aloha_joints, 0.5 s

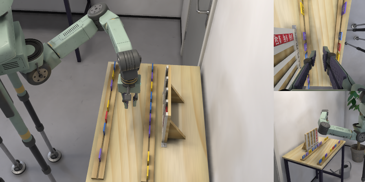R joints -23 106 73 112 69 99 20, 571 -252 189, 1 0 -100, -92 39 -1, 20. Torso joints 619. Base. Camera 368 -939 1156, 20 59 -78, 95 -32 0
[-0.401, 1.846, 1.274, 1.959, 1.212, 1.729, 0.344, 0.17, 0.619, 0.000, 0.000, 0.000]

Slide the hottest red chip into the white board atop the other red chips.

[-0.573, 1.761, 1.314, 2.351, 1.256, 1.617, 0.161, 0.17, 0.619, 0.000, 0.000, 0.000]
